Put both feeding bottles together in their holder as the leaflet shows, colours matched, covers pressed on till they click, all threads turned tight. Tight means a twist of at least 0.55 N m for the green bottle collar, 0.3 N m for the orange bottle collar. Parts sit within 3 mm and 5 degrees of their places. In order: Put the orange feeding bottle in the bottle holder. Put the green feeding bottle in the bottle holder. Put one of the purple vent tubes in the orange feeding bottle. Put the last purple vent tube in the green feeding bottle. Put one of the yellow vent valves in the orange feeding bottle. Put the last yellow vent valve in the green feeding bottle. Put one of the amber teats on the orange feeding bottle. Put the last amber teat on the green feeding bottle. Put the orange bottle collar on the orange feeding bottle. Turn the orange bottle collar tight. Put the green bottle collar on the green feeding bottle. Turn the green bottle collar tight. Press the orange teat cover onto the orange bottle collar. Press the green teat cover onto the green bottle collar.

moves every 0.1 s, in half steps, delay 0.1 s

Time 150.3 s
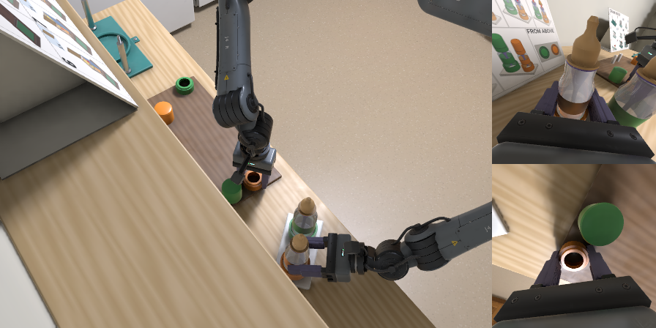C557 R506797429500600500404500528050e494694495 L526783372404524514514500599054e649715378

R500500500500500500490 L500500500500500500490
R500500500500500500490
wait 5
R502476494
R505450486500496500500
R508434471500486500500
R516428453500474500500
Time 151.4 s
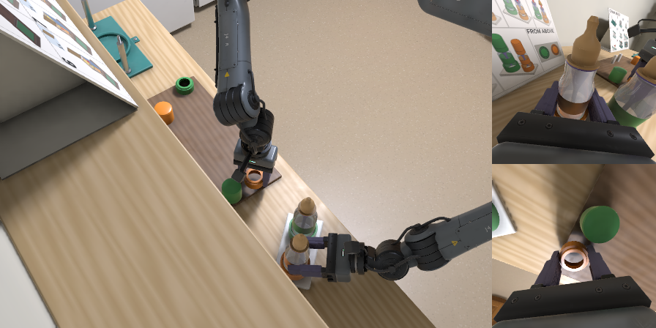C557 R507791428500600499404500526050e493692494 L526783372404524514514500599054e649715378

R519430443502468500500e485484441
R519436441502464500500e478468428
R519438439500464500500e478458424
R521440440500464500500e480454424
R523442438502464500500e485450420
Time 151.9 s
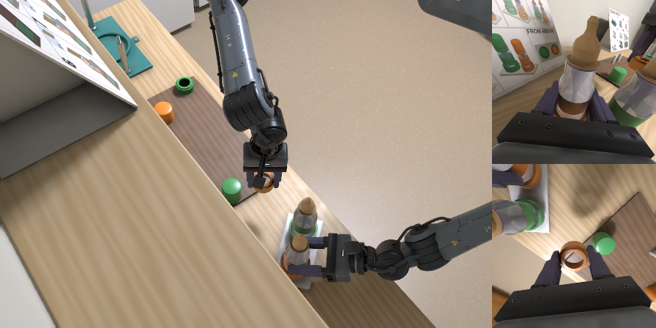C557 R512773413500600499400500497050e488685479 L526783372404524514514500599054e649715378

R523444436502464500500e491446419
R523446436500464498500e497444421
R524448434500464498500e501438422
R526450430500466500500e509434414
R528454426500470500500e517434415
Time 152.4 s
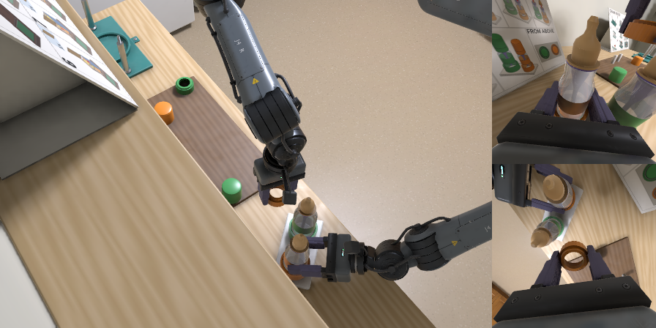C557 R518758395500600500407500463050e486670457 L526783372404524514514501599054e649715378

R527472438500480500500e520448431
R522488456e520466448
R512496477500498500500
hold
hold
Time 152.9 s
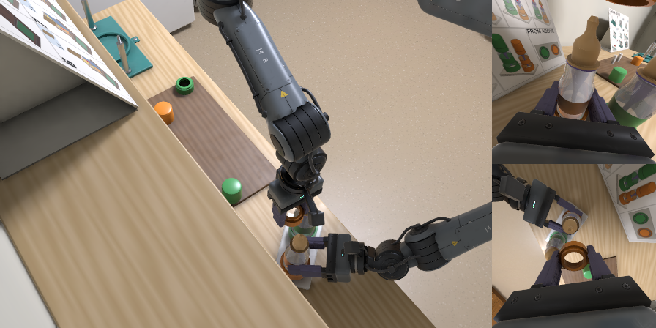C557 R524751381500600500414500449050e491658441 L526783372404524514514501599054e649715378

R511506483e509490483
R521510468e521486464
R521514462e528496458
R519522467
R514532479
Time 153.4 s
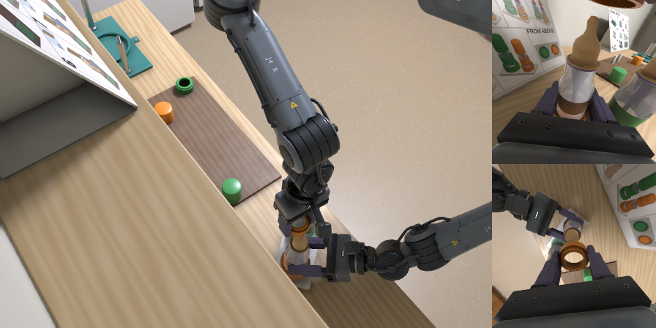C557 R528753375500600500414500449050e495656434 L526783372404524514514500599054e649715378

R507540491
R500540496
R500534500
R500526500
R500520500500496500500
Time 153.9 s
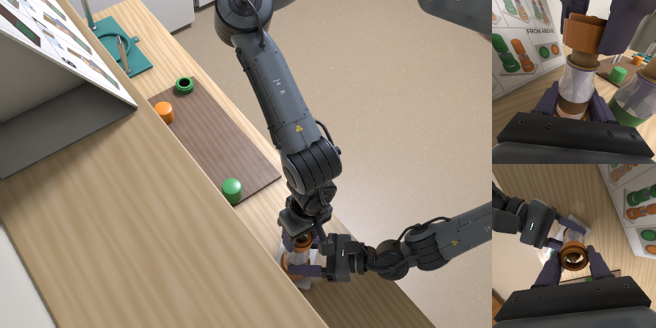C557 R529762372500600500414500449050e499662431 L526783372404524514514501599054e649715378

R500514498500484500500
R500510500498470500500
R500506500500464500500e500504502
R498506502500462500500
R500506500500462500500
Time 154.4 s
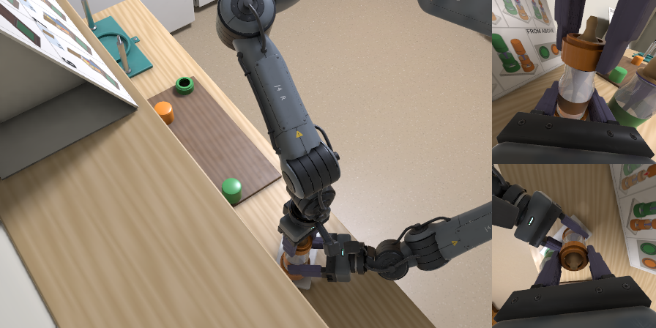C557 R529766372500600500426500433050e500663430 L526783372404524513514501599054e649715378

R498504500500462500500
R500504500500462500500
R500506500500462500500
R500504500500464500500
R500502500500464500500
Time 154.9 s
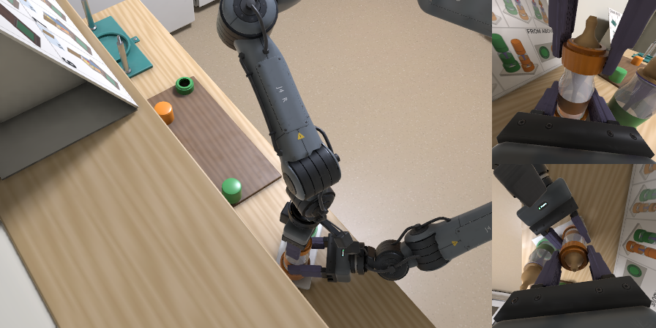C557 R529767372500600500455500411050e500662429 L526783372404524514514501599054e649715378

R500500500500462500500
R500500500500462500500
R500502500500464500500
R500504500500466500500
R500502500500478500500
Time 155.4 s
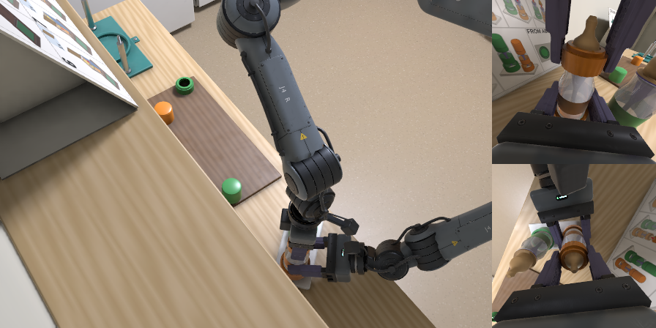C557 R529768372500600500489500401050e501660428 L526783372404524514514501599054e649715378

hold
R500500500
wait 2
R500504500
R500506500500508500500
R502504500500546498500
